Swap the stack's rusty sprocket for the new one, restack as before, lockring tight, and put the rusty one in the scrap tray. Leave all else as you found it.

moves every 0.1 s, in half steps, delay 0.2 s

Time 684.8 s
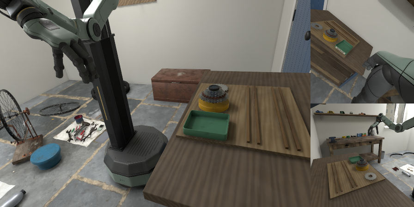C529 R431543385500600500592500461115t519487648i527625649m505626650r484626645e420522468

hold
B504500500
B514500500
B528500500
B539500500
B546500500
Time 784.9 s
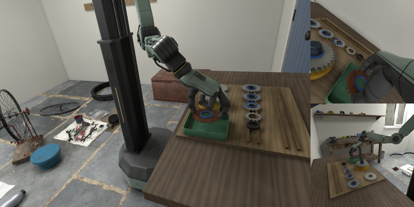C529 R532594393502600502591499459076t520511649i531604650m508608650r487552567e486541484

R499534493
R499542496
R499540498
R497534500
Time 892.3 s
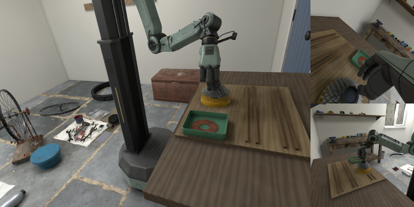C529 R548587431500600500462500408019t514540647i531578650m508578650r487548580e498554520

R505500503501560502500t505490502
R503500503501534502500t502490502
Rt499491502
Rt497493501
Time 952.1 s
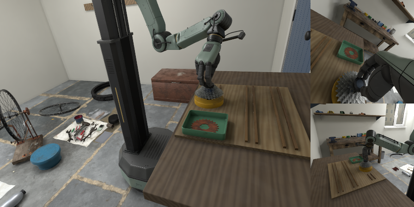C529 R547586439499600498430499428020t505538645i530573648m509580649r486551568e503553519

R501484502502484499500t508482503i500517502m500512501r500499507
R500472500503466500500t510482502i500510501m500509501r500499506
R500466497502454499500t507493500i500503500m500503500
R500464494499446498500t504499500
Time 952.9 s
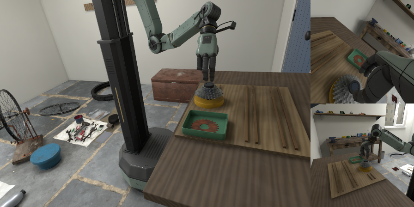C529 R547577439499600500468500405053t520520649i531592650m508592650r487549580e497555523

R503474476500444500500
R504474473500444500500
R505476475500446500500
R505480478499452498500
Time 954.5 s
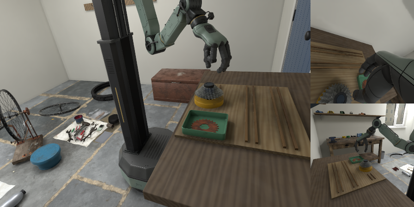C529 R549566429500600499545500411052t520520649i531592650m508592650r487549580e493554516

hold
hold
hold
hold
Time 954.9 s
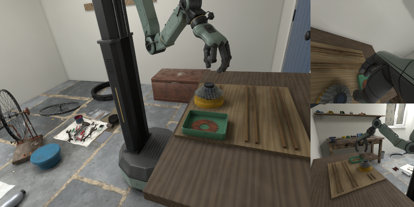C529 R549566429500600499545500411052t520520649i531592650m508592650r487549580e493554516

done
